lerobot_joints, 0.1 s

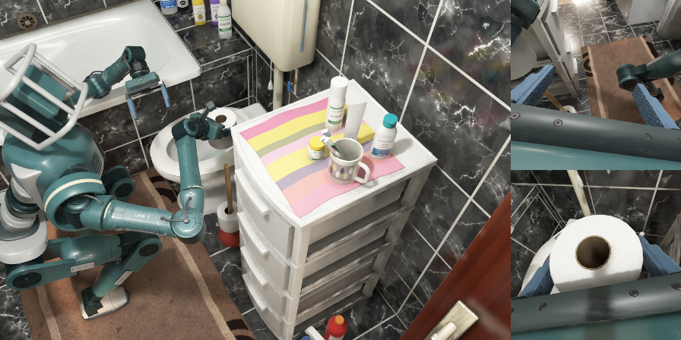R joints 86 43 -74 114 -129 63 50, 560 -78 744, 76 37 -54, 44 -90 0, 101. L joints 51 40 -24 118 -67 84 -46, 366 77 762, -12 -86 -49, -93 27 -25, 110. Torso joints 22. Camera 147 -1082 1844, 29 55 -78, 88 -48 -1
{"right_j1.pos": 85.8, "right_j2.pos": 42.7, "right_j3.pos": -73.8, "right_j4.pos": 114.1, "right_j5.pos": -129.4, "right_j6.pos": 63.1, "right_j7.pos": 50.5, "right_grip.pos": 92, "left_j1.pos": 50.8, "left_j2.pos": 39.9, "left_j3.pos": -24.3, "left_j4.pos": 117.8, "left_j5.pos": -67.5, "left_j6.pos": 84.3, "left_j7.pos": -46.1, "left_grip.pos": 100, "t1.pos": 21.8}

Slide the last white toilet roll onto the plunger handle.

{"right_j1.pos": 80.2, "right_j2.pos": 44.6, "right_j3.pos": -77.4, "right_j4.pos": 114.2, "right_j5.pos": -134.4, "right_j6.pos": 54.9, "right_j7.pos": 49.2, "right_grip.pos": 91, "left_j1.pos": 50.3, "left_j2.pos": 40.0, "left_j3.pos": -24.3, "left_j4.pos": 118.0, "left_j5.pos": -67.7, "left_j6.pos": 84.1, "left_j7.pos": -46.4, "left_grip.pos": 100, "t1.pos": 24.9}
